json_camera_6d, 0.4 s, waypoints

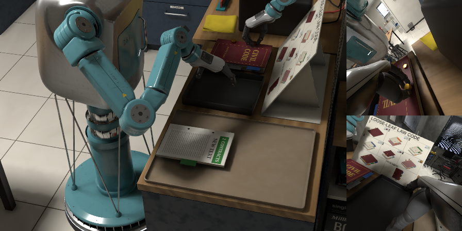R 139 -123 1792, 16 53 83, 94 17 -29, 96, tips 15 -12 123, 21 106 124, 4 106 125. L 310 -280 2062, 5 77 63, 100 -3 -5, 10, tips 13 -34 123, 24 -60 125, 6 -58 124. Base. Camera 1143, -5 -78 -63
{"right": {"position": [0.139, -0.123, 1.792], "rotation": [0.297, -0.830, 0.472, 0.941, 0.171, -0.292], "gripper": 0.096, "thumb": [0.015, -0.012, 0.123], "index": [0.021, 0.106, 0.124], "middle": [0.004, 0.106, 0.125]}, "left": {"position": [0.310, -0.280, 2.062], "rotation": [0.016, -0.634, 0.773, 0.998, -0.032, -0.047], "gripper": 0.010, "thumb": [0.013, -0.034, 0.123], "index": [0.024, -0.060, 0.125], "middle": [0.006, -0.058, 0.124]}, "base": [0.000, 0.000, 0.000]}

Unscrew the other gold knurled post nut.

{"right": {"position": [0.139, -0.123, 1.792], "rotation": [0.297, -0.830, 0.472, 0.941, 0.170, -0.292], "gripper": 0.096, "thumb": [0.015, -0.012, 0.123], "index": [0.021, 0.106, 0.124], "middle": [0.004, 0.106, 0.125]}, "left": {"position": [0.309, -0.281, 2.063], "rotation": [-0.756, -0.385, 0.529, 0.653, -0.507, 0.563], "gripper": 0.000, "thumb": [0.018, -0.045, 0.120], "index": [0.022, -0.054, 0.123], "middle": [0.006, -0.054, 0.122]}, "base": [0.000, 0.000, 0.000]}
